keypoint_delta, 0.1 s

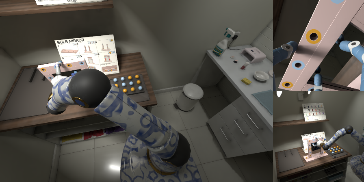R -406 487 478, -25 13 96, 2 99 -13, 88, tips 0 -51 146, 46 26 147, -46 26 147. Base. Head -10 55. Camera 755, 0 82 57, 100 0 0

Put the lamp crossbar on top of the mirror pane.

R504499488500506500500497499t500504500i500500500m500500500 B500500500 E500500
